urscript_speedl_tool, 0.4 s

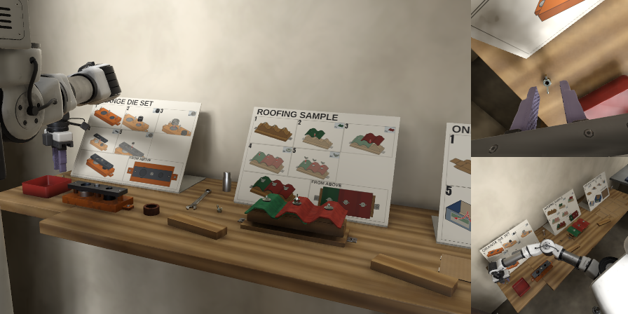R -564 351 1304, -1 100 -1, 72 0 -70, 30. Base. Camera 396, 1 22 97, 100 -3 0

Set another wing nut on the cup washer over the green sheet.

speedl(in_tool([-0.001, -0.005, 0.015, 0.00, 0.01, 0.08]), a=5)
rq_move(184)
set_base([0.000, 0.000, 0.000])
